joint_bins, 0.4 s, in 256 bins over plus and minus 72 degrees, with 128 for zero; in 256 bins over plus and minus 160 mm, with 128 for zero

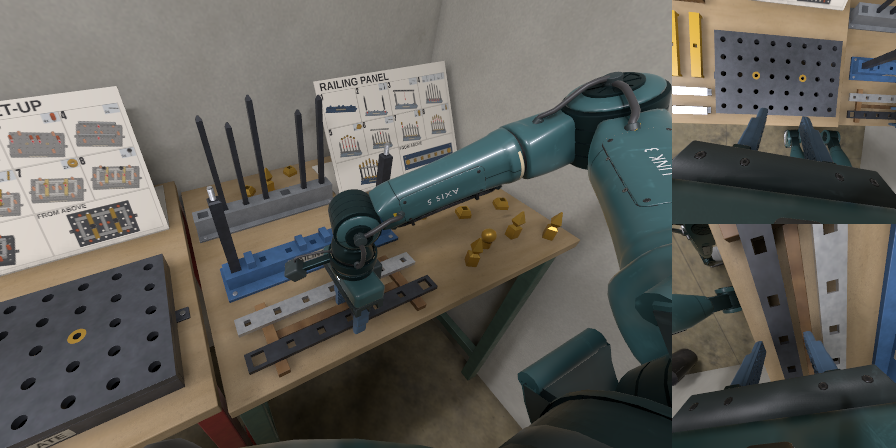R joints 98 49 -120 121 -98 67 -18, 369 -197 39, 0 0 -100, 100 0 0, 54. L joints 147 69 -120 125 -74 85 43, 387 273 313, 33 -6 -94, -17 -99 0, 45. Torso joints 353. Base. Head -27 41. Camera 105 -38 509, 67 -34 -66, -45 -89 0

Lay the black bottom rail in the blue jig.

124 127 127 126 124 125 129 125 128 128 128 128 128 128 128 105 128 128 128 128 128 128
